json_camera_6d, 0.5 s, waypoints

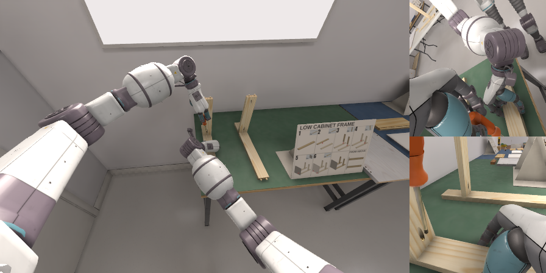R 30 70 930, -8 20 98, 99 -8 9, 34, tips 21 20 153, 21 94 154, 9 56 79. L -11 -110 781, 18 38 91, -50 -76 42, 10, tips 23 -43 152, 35 -77 155, 8 -71 153. Base. Head 2 46. Camera 1538, 0 -70 -72
{"right": {"position": [0.030, 0.070, 0.930], "rotation": [-0.092, -0.977, 0.193, 0.993, -0.075, 0.092], "gripper": 0.034, "thumb": [0.021, 0.020, 0.153], "index": [0.021, 0.094, 0.154], "middle": [0.009, 0.056, 0.079]}, "left": {"position": [-0.011, -0.110, 0.781], "rotation": [-0.848, 0.527, -0.051, -0.497, -0.759, 0.421], "gripper": 0.010, "thumb": [0.023, -0.043, 0.152], "index": [0.035, -0.077, 0.155], "middle": [0.008, -0.071, 0.153]}, "base": [0.000, 0.000, 0.000], "head": [0.036, 0.802]}

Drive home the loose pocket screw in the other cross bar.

{"right": {"position": [0.029, 0.070, 0.930], "rotation": [-0.093, -0.977, 0.194, 0.993, -0.076, 0.091], "gripper": 0.019, "thumb": [0.023, 0.049, 0.147], "index": [0.026, 0.065, 0.148], "middle": [0.009, 0.056, 0.079]}, "left": {"position": [0.008, -0.113, 0.781], "rotation": [-0.073, 0.928, -0.366, -0.996, -0.049, 0.074], "gripper": 0.000, "thumb": [0.024, -0.067, 0.143], "index": [0.031, -0.060, 0.149], "middle": [0.008, -0.061, 0.149]}, "base": [0.000, 0.000, 0.000], "head": [0.037, 0.802]}
